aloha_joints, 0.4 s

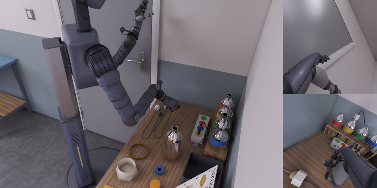R joints 16 11 -43 87 -24 -76 92, 544 -114 65, 24 10 -97, 74 -67 11, 4, tips 17 32 107, 18 59 107, 6 45 63, -10 43 56, -22 42 51. L joints 30 12 -40 133 -86 -56 142, 450 109 694, 69 -35 64, -2 -88 -47, 96, tips 15 12 123, 21 -106 124, 4 -106 125, -13 -107 122, -28 -104 102. Torso joints 796. Base. Camera -112 -1081 987, 33 75 -57, 92 -40 0
[0.527, 0.215, -0.703, 2.319, -1.498, -0.972, 2.470, 1.00, 0.015, 0.012, 0.123, 0.021, -0.106, 0.124, 0.004, -0.106, 0.125, -0.013, -0.107, 0.122, -0.028, -0.104, 0.102, 0.282, 0.195, -0.756, 1.526, -0.416, -1.332, 1.608, 0.05, 0.017, 0.032, 0.107, 0.018, 0.059, 0.107, 0.006, 0.045, 0.063, -0.010, 0.043, 0.056, -0.022, 0.042, 0.051, 0.796, 0.000, 0.000, 0.000]

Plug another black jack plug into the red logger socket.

[0.527, 0.216, -0.703, 2.319, -1.498, -0.972, 2.471, 1.00, 0.015, 0.012, 0.123, 0.021, -0.106, 0.124, 0.004, -0.106, 0.125, -0.013, -0.107, 0.122, -0.028, -0.104, 0.102, 0.386, 0.224, -0.821, 1.542, -0.411, -1.482, 1.335, 0.00, 0.018, 0.040, 0.102, 0.019, 0.051, 0.104, 0.006, 0.045, 0.063, -0.010, 0.044, 0.055, -0.021, 0.041, 0.052, 0.796, 0.000, 0.000, 0.000]
